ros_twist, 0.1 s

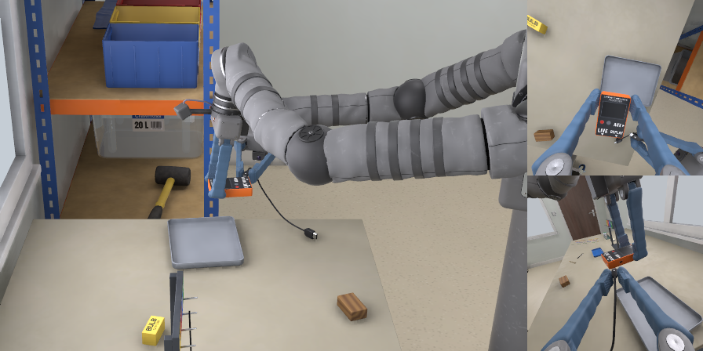R 620 -34 159, -10 98 -17, 100 10 0, 9. L 656 59 175, 13 7 -99, 46 -89 0, 54. Camera 99 1552 984, 26 -86 -44, -95 -30 3

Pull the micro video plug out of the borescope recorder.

right_twist: {linear: {x: 0.002, y: 0.043, z: 0.003}, angular: {x: 0.00, y: -0.04, z: 0.30}}
right_gripper: {position: 0.000}
left_twist: {linear: {x: -0.016, y: -0.008, z: -0.003}, angular: {x: 0.01, y: 0.01, z: -0.53}}
left_gripper: {position: 0.042}
